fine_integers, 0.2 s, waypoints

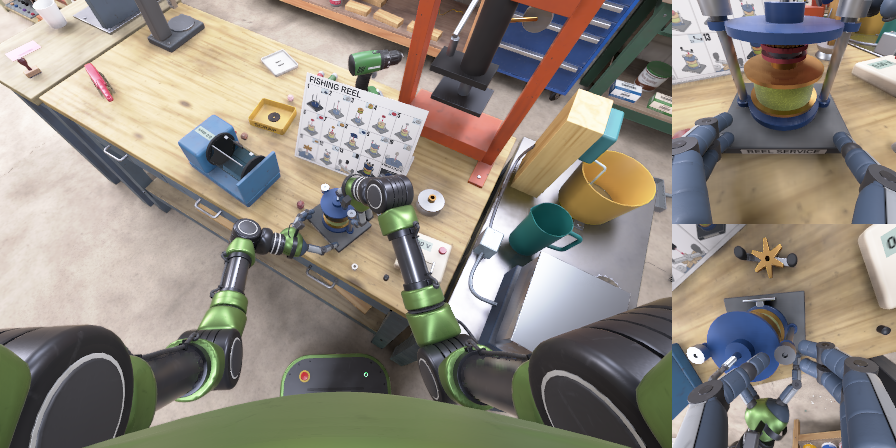R 523 -53 1043, 11 9 -99, -76 -63 -14, 31, tips 0 -24 146, 12 24 146, -12 24 147. L 527 32 934, 56 -70 -45, -80 -60 -7, 109, tips 0 64 145, 12 -63 147, -12 -63 146. Base. Camera 93 -2 1802, 46 -1 -89, -2 -100 0
52291,-5315,104345,-27271,12771,-920,3126,0,-2443,14555,1152,2355,14646,-1151,2430,14706,52696,3198,93381,20929,-11101,13468,10932,0,6355,14507,1151,-6313,14665,-1152,-6262,14635,0,0,0

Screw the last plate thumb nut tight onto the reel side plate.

52445,-5504,104296,-28145,10604,-752,3124,0,-2435,14559,1152,2366,14640,-1151,2371,14696,52394,3285,92216,21148,-11267,13291,10931,0,6377,14519,1152,-6258,14643,-1151,-6300,14648,13,11,0
